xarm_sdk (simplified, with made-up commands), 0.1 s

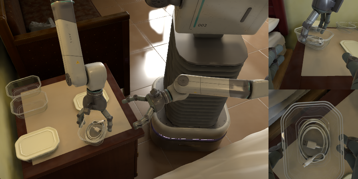R 462 -496 610, 30 -6 -95, -19 -98 0, 101, tips 0 -62 146, 12 58 147, -12 55 147. L 401 -353 624, 40 -89 -22, -91 -41 0, 118, tips 0 68 146, 12 -67 146, -12 -67 146. Camera 1012 -318 1424, -68 -2 -73, -4 100 1
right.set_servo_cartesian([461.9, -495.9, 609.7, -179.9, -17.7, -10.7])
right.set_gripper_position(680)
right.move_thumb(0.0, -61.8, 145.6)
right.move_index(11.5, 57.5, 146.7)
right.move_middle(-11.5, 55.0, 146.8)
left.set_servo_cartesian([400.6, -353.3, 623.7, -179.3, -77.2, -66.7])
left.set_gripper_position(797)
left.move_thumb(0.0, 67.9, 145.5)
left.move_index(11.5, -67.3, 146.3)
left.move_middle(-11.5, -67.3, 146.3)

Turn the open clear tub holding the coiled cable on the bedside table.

right.set_servo_cartesian([457.6, -489.8, 609.8, -180.1, -17.7, -20.7])
right.set_gripper_position(581)
right.move_thumb(0.0, -54.8, 147.0)
right.move_index(11.5, 51.3, 147.6)
right.move_middle(-11.5, 49.1, 147.5)
left.set_servo_cartesian([400.8, -353.4, 624.1, -179.1, -77.2, -67.0])
left.move_thumb(0.0, 68.0, 145.5)
left.move_index(11.5, -67.4, 146.3)
left.move_middle(-11.5, -67.4, 146.3)
